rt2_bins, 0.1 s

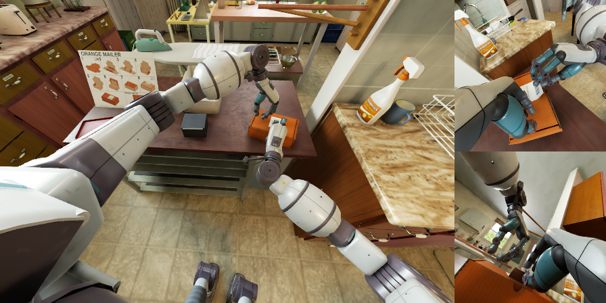R 724 -42 114, 90 -6 -44, 43 -7 90, 11, tips 21 37 154, 29 68 155, 6 69 155. L 787 46 114, -11 20 -97, -8 98 21, 12, tips 21 -42 153, 30 -74 155, 6 -75 154. Base. Head 18 55. Camera 178 22 625, 55 18 -82, 31 -95 0

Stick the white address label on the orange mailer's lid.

0 128 128 128 128 128 128 246 128 132 127 128 127 127 128 129 127 126 130 126 128 128 128 229 128 128 128 128 128 128 128 128 128 128 128 128 128 128
